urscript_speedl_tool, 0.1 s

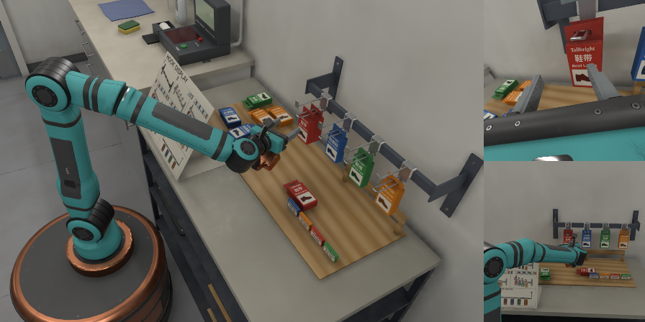R 168 821 1034, 66 9 74, 75 -3 -66, 69. Base. Camera 1031, 2 69 73, 100 -3 0

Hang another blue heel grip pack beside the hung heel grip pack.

speedl(in_tool([-0.028, -0.261, 0.132, 0.89, -1.08, -0.58]), a=5)
rq_move(95)
set_base([0.000, 0.000, 0.00])
